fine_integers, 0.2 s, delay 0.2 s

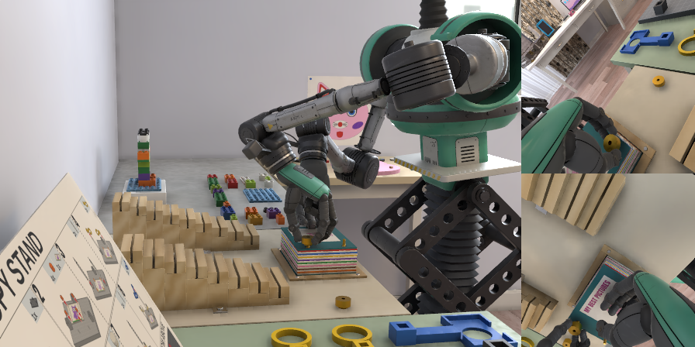R 365 156 94, 14 93 -35, 0 -35 -94, 14, tips 15 32 124, 21 61 125, 4 62 125, -13 62 121, -28 64 110. L 387 252 78, 0 1 -100, 90 -44 0, 20, tips 15 -29 124, 24 -62 125, 7 -65 126, -10 -43 56, -22 -42 51. Base. Camera 664 1334 391, -17 -97 -17, -99 17 1
36510,15623,9443,-19260,948,-1368,1413,1510,3248,12396,2070,6147,12547,364,6174,12525,-1269,6200,12128,-2761,6450,10957,38722,25220,7780,-26650,-16576,-94,2011,1529,-2853,12425,2374,-6209,12500,659,-6520,12593,-1008,-4279,5568,-2193,-4194,5062,0,0,0

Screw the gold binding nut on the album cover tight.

36463,15562,8955,-19186,953,-1358,1804,1507,3316,12400,2068,6153,12546,362,6874,12725,-1268,6176,12128,-2760,6454,10955,38578,25295,7759,-17831,-25882,-105,3220,1525,-2224,12392,2385,-6959,12561,650,-7086,12579,-1008,-3979,5867,-2093,-3894,5362,3,-2,-1
